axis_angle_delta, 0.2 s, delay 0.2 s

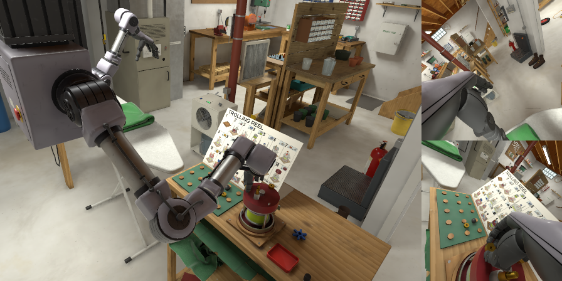R 476 -420 159, 1 0 -100, 75 66 0, 14, tips 15 33 123, 22 62 124, 5 63 124, -11 41 60, -27 38 55. L 592 424 415, 0 0 -100, -100 0 0, 96, tips 15 12 123, 26 -105 124, 5 -106 125, -16 -106 122, -40 -102 103. Base. Camera -188 -869 805, 61 61 -51, 73 -68 7

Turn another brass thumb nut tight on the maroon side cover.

right position: 0.1 0.0 0.1; rotation: 0.01 0.01 -1.00 25.2; gripper: 0.0; thumb: 0.2 2.0 -0.8; index: -0.1 -0.9 -0.3; middle: 0.0 -1.0 -0.4; ring: 0.0 0.1 -0.3; little: 0.0 0.1 -0.2
left position: 0.0 0.0 0.0; thumb: 0.0 0.0 0.0
base: 0.0 0.0 0.0
